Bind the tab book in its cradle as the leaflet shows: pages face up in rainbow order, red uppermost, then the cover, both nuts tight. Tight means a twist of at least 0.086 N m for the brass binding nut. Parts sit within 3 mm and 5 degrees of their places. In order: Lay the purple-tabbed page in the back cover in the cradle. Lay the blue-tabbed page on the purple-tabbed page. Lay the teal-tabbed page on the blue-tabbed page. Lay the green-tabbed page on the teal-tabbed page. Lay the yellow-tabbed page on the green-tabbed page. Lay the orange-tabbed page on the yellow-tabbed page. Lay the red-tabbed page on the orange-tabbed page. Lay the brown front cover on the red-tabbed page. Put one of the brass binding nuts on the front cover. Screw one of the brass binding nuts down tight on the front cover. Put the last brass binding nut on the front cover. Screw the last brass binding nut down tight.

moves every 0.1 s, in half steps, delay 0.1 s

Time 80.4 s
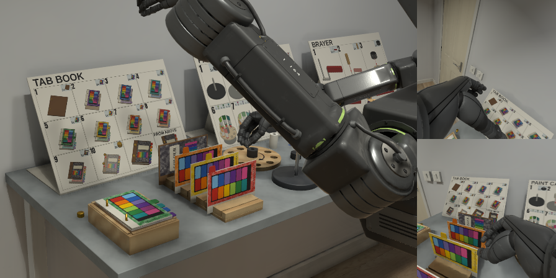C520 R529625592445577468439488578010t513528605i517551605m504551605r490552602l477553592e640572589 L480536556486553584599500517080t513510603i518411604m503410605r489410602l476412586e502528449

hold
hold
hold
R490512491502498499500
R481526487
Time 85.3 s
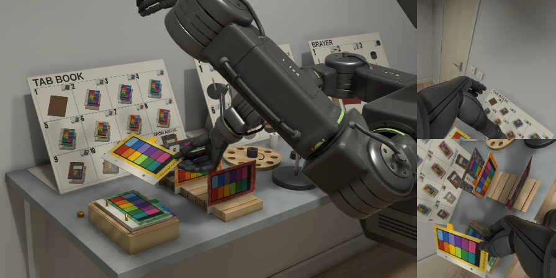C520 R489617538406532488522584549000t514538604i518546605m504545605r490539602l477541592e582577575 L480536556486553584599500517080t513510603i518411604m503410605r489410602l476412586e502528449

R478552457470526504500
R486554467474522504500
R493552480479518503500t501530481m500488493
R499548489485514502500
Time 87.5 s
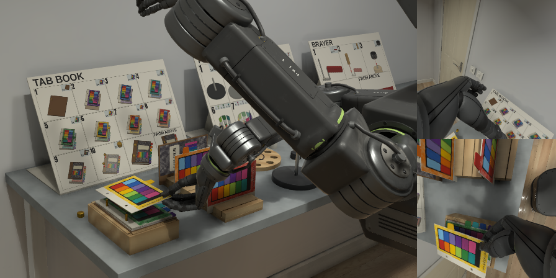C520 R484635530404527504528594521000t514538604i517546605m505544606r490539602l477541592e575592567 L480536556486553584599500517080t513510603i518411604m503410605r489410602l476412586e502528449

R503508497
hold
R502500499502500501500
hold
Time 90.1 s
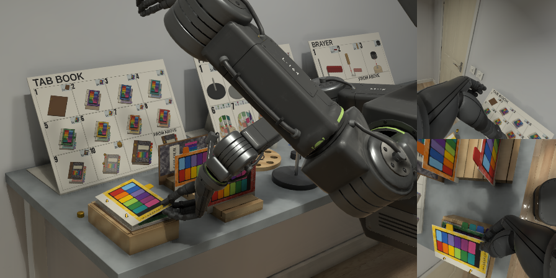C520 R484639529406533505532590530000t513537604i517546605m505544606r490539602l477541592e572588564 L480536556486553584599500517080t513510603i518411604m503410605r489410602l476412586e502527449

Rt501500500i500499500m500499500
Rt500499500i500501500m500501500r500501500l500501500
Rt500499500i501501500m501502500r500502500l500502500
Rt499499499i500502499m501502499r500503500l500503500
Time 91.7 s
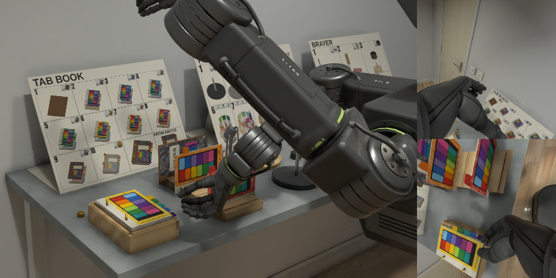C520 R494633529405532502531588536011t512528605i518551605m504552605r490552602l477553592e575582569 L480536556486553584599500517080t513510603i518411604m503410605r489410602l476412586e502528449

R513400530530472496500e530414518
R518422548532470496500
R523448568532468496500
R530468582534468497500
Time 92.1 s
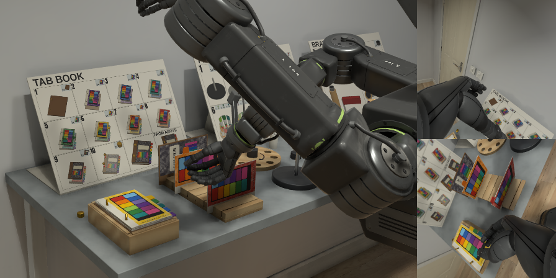C520 R497617534407535492525579556010t512528605i518551605m504551605r490552602l477553592e580566572 L480536555486553584599500517080t513510603i518411604m503410605r489410602l476412586e502528449

R532478589534468497500
R534482590534468497500
R535484588534466497500
R533486587534466497500e581482530
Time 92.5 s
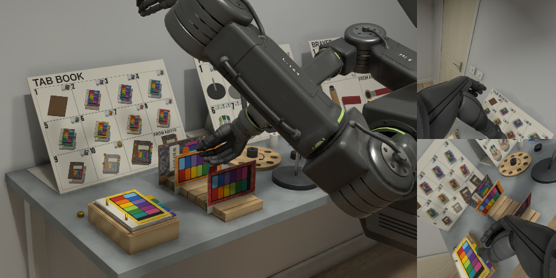C520 R502613550410540481513565575010t512528605i518551605m504551605r490552602l477553592e594561580 L480536556486553584599500517080t513510603i518411604m503410605r489410602l476412586e502528449

R531490585534468497500e576484524
R530492582534468497500e570488518
R528496580534468497500e566492516
R529500578534468497500e561496512
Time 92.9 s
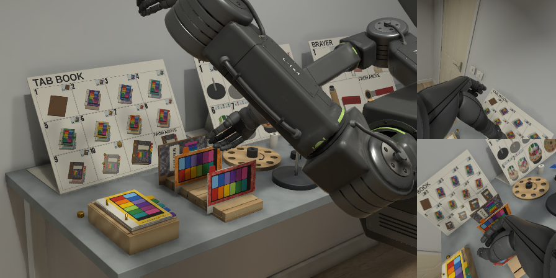C520 R508612565416547472497548588010t512528605i518551605m504551605r490552602l477553592e608558585 L480536556486553584599500517080t513510603i518411604m503410605r489410602l476412586e502528449

R528504576534468497500e557502511
R526508573534468497500e555518512
R525510571534468497500e551524511
R525512569534468497500e549530511
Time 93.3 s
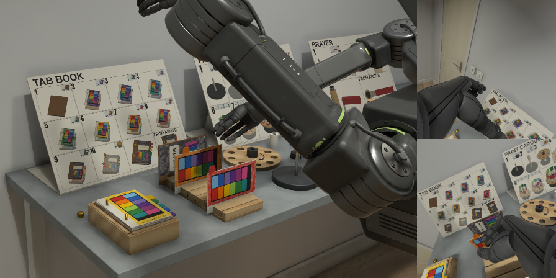C520 R513613578424556466479529594010t512528605i518551605m504551605r490552602l477553592e619558587 L480536556486553584599500517080t513510603i518411604m503410605r489410602l476412586e502528449

R526514567534468497500e541532509
R526514567534468497500e540526506
R526516567536468497500e532522504
R524516566536466497500e524518502
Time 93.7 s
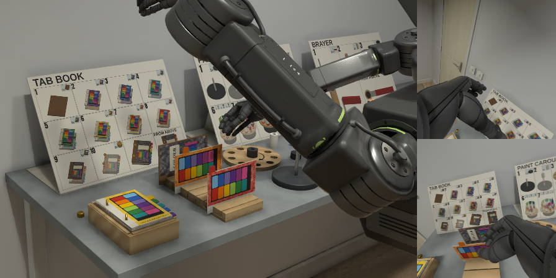C520 R517616591432565464461510592010t512528605i518551605m504551605r490552602l477553592e627563589 L480536556486553584599500517080t513510603i518411604m503410605r489410602l476412586e502528449

R524516566534466497500e520512501
R520518559532470498500e504508501
R512522549527474499500e496506501
R501526529521482499500
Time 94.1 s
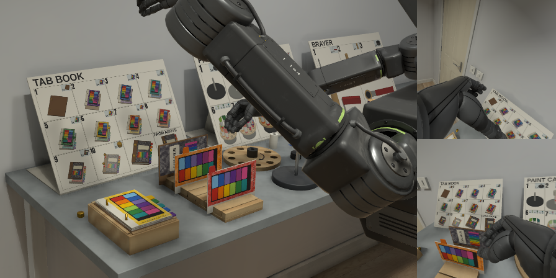C520 R521620603441573465443493582010t512528605i518551605m504551605r490552602l477553592e631566589 L480536556486553584599500517080t513510603i518411604m503410605r489410602l476412586e502528449

R489526510513490499500
R486522496
R490514491
hold
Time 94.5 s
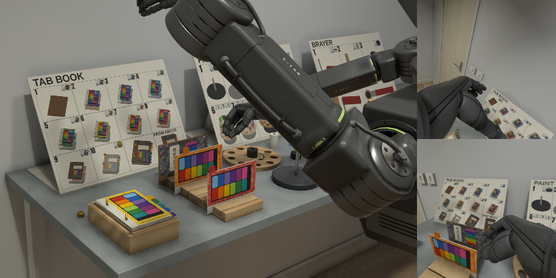C520 R520625605444576467438488577010t512528605i518551605m504551605r490552602l477553592e629568589 L480536556486553584599500517080t513510603i518411604m503410605r489410602l476412586e502528449

hold
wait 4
R499500496
hold
hold
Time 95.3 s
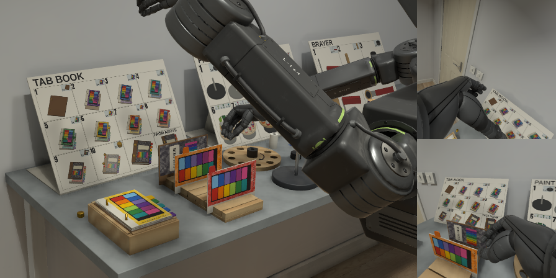C520 R520625605443576467438488578010t512528605i518551605m504551605r490552602l477553592e628570590 L480536556486553584599500517080t513510603i518411604m503410605r489410602l476412586e502528449

R499498496
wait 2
R490512489
R482526483501500498500
R476532481
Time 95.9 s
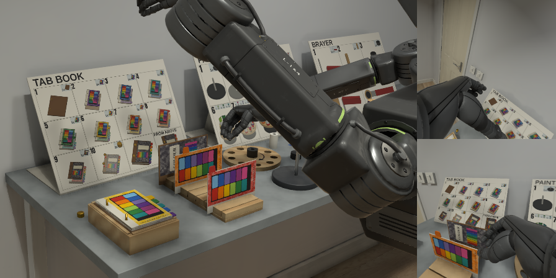C520 R519626604443576467438488578010t512528605i518551605m504551605r490552602l477553592e628570590 L480536556486553584599500517080t513510603i518411604m503410605r489410602l476412586e502528449

R479528484t500504499i500498500m500497500r500497500l500497500
R483522485t500507499i500496500m500495500r500494500l500495500
R487518488t500506500i500496500m500495500l500494500
Rt500504500i500495500m500495500r500494500l500494500
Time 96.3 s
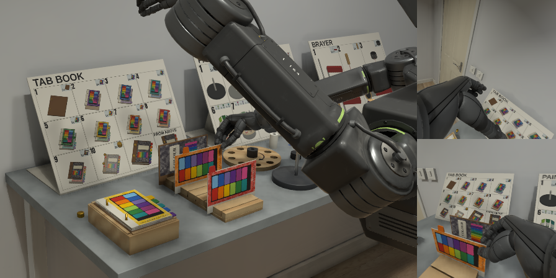C520 R515631602444576467438488578005t512531604i518549605m504549605r489549603l477551592e624576590 L480536556486553584599500517080t513510603i518411604m503410605r489410602l476412586e502528449

R497504495t500504500i500495500m500495500r500495500l500495500
Rt500501500
Rt502514494i500494497m500497498r500496499l500497500
Rt504528485i499487493m500494495
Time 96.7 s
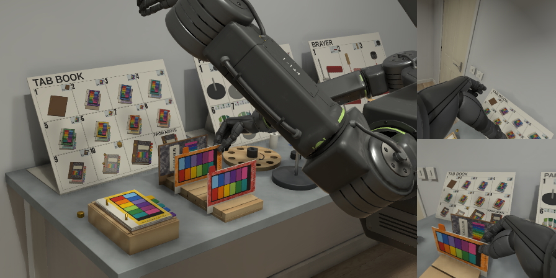C520 R514633601444576467438488578000t513533605i518546606m504544606r489543603l476545592e623577590 L480536556486553584599500517080t513510603i518411604m503410605r489410602l476412586e502528449

Rt505536477i498482490m501491494
Rt505533479i498481490m501490494
R501494498t504532480i498480490l501499500
R498468499t504531480
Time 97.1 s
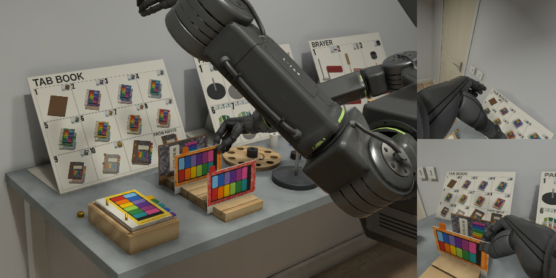C520 R514633601444576467438488578000t514537603i519546605m505545605r489540602l476543592e623577590 L480536556486553584599500517080t513510603i518411604m503410605r489410602l476412586e502528449

R496440501
R490412497502502501500
R483400487
R474402474498504501500e480436490
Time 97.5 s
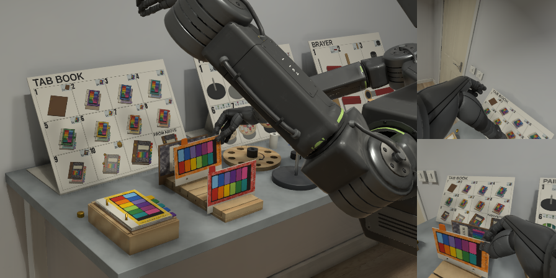C520 R513625601444576468438488578000t514538603i517546605m505545605r489540602l477542592e623571590 L480536556486553584599500517080t513510603i518411604m503410605r489410602l476412586e502528449

R468412465491508502500e478448490
R470440457481516501500
R476468450475522502500
R481490445468526502500
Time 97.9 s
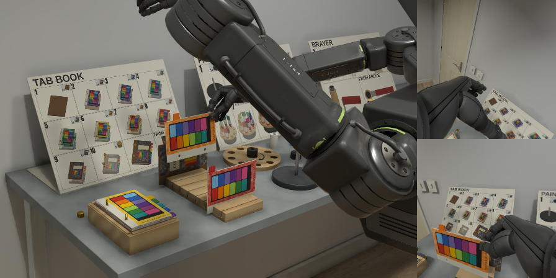C520 R508609596441574467443491581000t514538603i517546605m505545605r489540602l477542592e620562588 L480536556486553584599500517080t513510603i518411604m503410605r489410602l476412586e502528449

R484498444466530503500t503530481i499479489m499489494
R484500442465530505500
R482500442465530505500
R482500442466530503500
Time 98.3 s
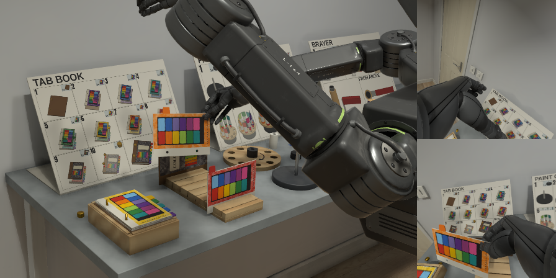C520 R504608587434566464458508590000t513538603i517546605m502545605r489540602l477542592e617565588 L480536556486553584599500517080t513510603i518411604m503410605r489410602l476412586e502528449

R482500442466530503500
R482502442466532503500
R482502442466532503500e457506491
R484502442466530503500
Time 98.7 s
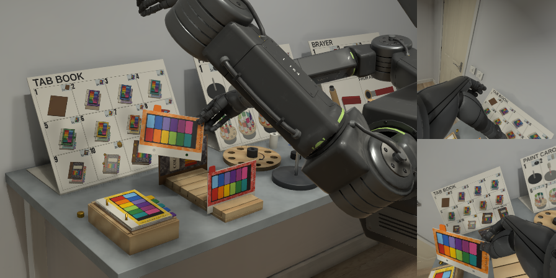C520 R500608577426556464475527593000t513538603i517546605m501545605r489540602l477542592e611568588 L480536556486553584599500517080t513510603i518411604m503410605r489410602l476412586e502528449

R484500442466530503500
R483504440466530503500
R483508438466530503500
R483512440466530503500
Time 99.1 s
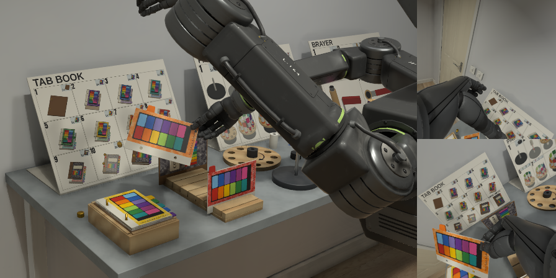C520 R497608567418548468492546588000t513538603i517546605m501545605r489540602l477542592e604569586 L480536556486553584599500517080t513510603i518411604m503410605r489410602l476412586e502528449

R483514440466530503500t503529482i499478488m503489494
R482520437466532503500
R482524435464532503500
R480528435466530503500
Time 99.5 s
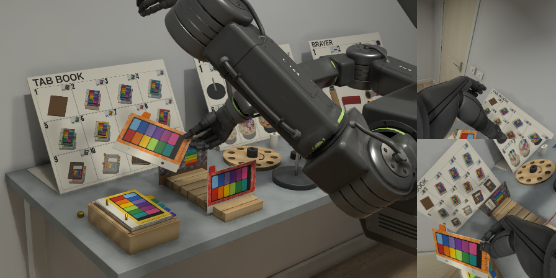C520 R493611556412540475507564577000t512538603i517546605m501545605r489540602l477542592e595573583 L480536556486553584599500517080t513510603i518411604m503410605r489410602l476412586e502528449

R480534435466530503500
R480538435466530503500e449536468
R483540433464532503500m504488493e446522463
R483542433466530503500e448516461
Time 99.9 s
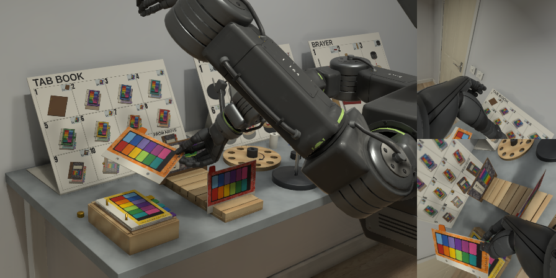C520 R489617545407533485519579559000t512538603i518546605m501545605r489540602l477542592e586579578 L480536556486553584599500517080t513510603i518411604m503410605r489410602l476412586e502528449

R483544433466530503500e451522460
R483544440468530504500
R485546448468528504500
R491548464474522504500
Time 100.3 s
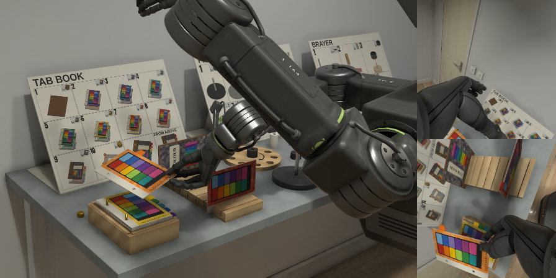C520 R485625534404529496526589536000t512538603i517546605m501545605r489540602l477542592e577583571 L480536556486553584599500517080t513510603i518411604m503410605r489410602l476412586e502528449

R499548481479518503500
R502536492t502529483m504487493
R502520499494506500500
R502508501
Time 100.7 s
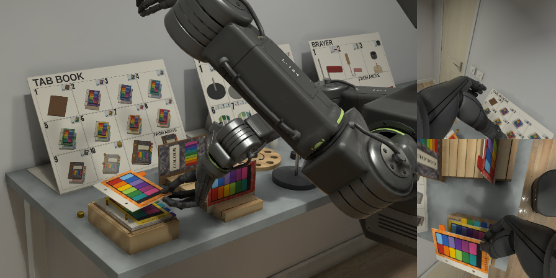C520 R484633529404528504528594520000t512538603i517546605m501544605r489540602l477542592e575591567 L480536556486553584599500517080t513510603i518411604m503410605r489410602l476412586e502528449

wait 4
R502498499
R504498499
hold
R504498501
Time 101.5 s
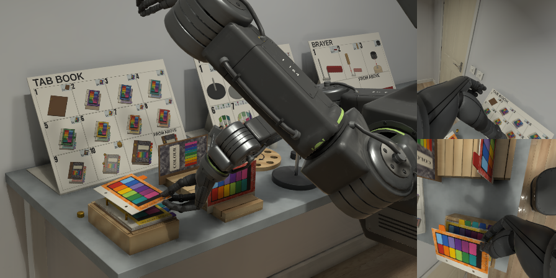C520 R484634529404528505528594519000t512537604i517546605m501544605r489540602l477542592e575592567 L480536556486553584599500517080t513510603i518411604m503410605r489410602l476412586e502528449

hold
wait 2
R502504499502504499500m503487492e493494494
R502508499505506495500e488488491
R502508499e486482490
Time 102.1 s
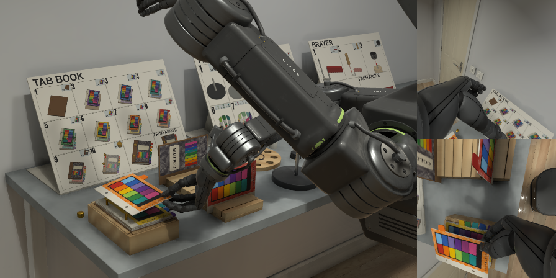C520 R484635530404529506529594520000t512537604i518546605m503544605r489540602l477542592e574591567 L480536556486553584599500517080t513510603i518411604m503410605r489410602l476412586e502528449

R502506499503502497500t501529483m500491495e489482493
hold
hold
Rr501495498
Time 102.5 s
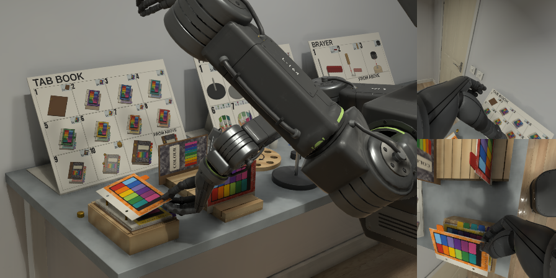C520 R484636530405530508531593521000t512537604i518545605m505545605r489541602l477542592e573588566 L480536556486553584599500517080t513510603i518411604m503410605r489410602l476412586e502527449

R502498499
hold
hold
R502498499498500499500
R502498499494498498500
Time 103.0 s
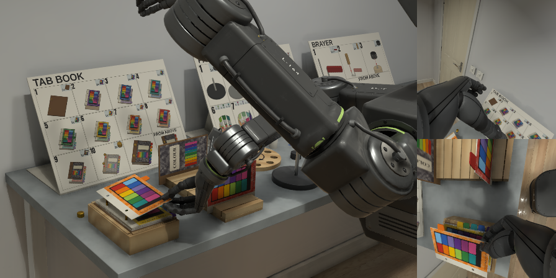C520 R484636530405530508531593521000t512537604i518545605m505545605r489540602l477542592e573588566 L480536556486553584599500517080t513510603i518411604m503410605r489410602l476412586e502527449

hold
R502500501494498500500
R502504501
R502506499
